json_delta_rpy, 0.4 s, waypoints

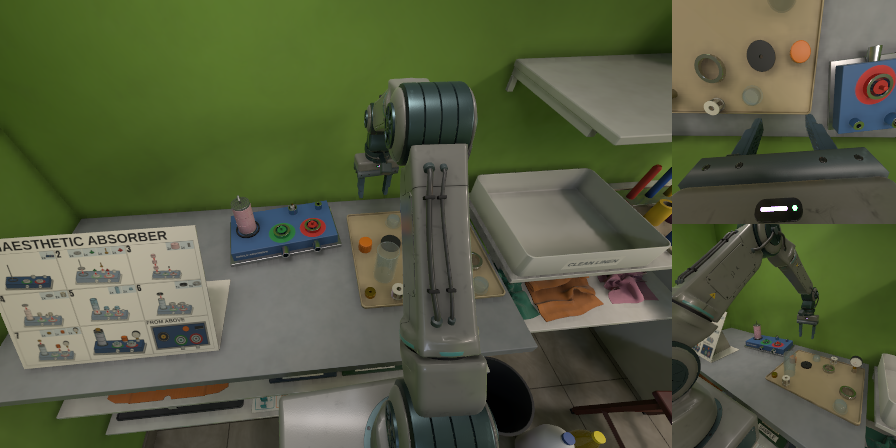R 650 -64 137, 0 1 -100, -5 100 1, 61. Base. Camera 2 138 722, 67 -10 -73, -15 -99 0

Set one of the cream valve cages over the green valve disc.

{"arm": {"position": {"x": 6.7, "y": -152.0, "z": -64.3}, "rotation": {"roll": 0.0, "pitch": 0.0, "yaw": -0.5}}}
